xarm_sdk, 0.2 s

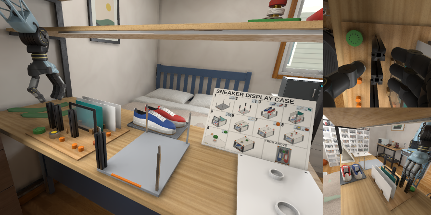R 502 454 185, 6 0 -100, 97 22 6, 42, tips 0 -34 176, 30 31 178, 0 32 178, -30 31 178. Base. Camera 259 -483 421, 73 61 -31, 65 -76 6
arm.set_servo_cartesian([502.1, 453.9, 185.2, 176.4, 0.5, 102.5])
arm.set_gripper_position(235)
arm.move_thumb(0.0, -33.8, 175.7)
arm.move_index(30.3, 31.4, 177.5)
arm.move_middle(0.0, 31.7, 178.1)
arm.move_ring(-30.3, 31.1, 177.8)
base.move(0.0, 0.0, 0.0)

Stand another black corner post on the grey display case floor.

arm.set_servo_cartesian([501.5, 468.5, 183.4, 176.2, 0.2, 102.5])
arm.move_thumb(0.0, -34.1, 175.7)
arm.move_index(30.3, 31.5, 177.5)
arm.move_middle(0.0, 31.4, 178.0)
arm.move_ring(-30.3, 31.2, 177.7)
